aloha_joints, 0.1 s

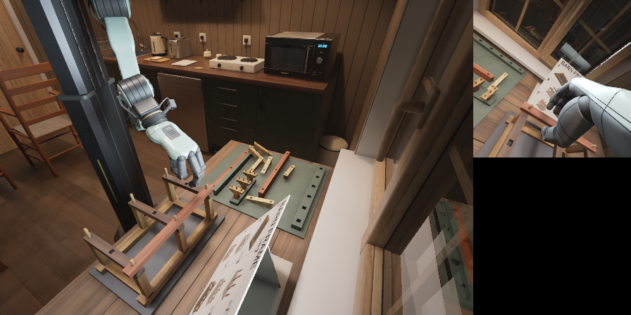R joints 65 17 113 16 -93 -26, 380 -467 184, 0 -8 -100, 83 -56 4, 38, tips 19 27 148, 31 85 150, 8 85 150, -14 48 79. Torso joints 715. Base. Camera 533 -960 594, -1 82 -57, 100 1 -2
[1.127, 0.289, 1.975, 0.280, -1.625, -0.446, 0.33, 0.019, 0.027, 0.148, 0.031, 0.085, 0.150, 0.008, 0.085, 0.150, -0.014, 0.048, 0.079, 0.715, 0.000, 0.000, 0.000]

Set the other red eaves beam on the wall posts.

[1.012, 0.186, 2.110, 0.166, -1.615, -0.338, 0.33, 0.019, 0.027, 0.148, 0.031, 0.084, 0.150, 0.008, 0.084, 0.150, -0.014, 0.048, 0.079, 0.715, 0.000, 0.000, 0.000]
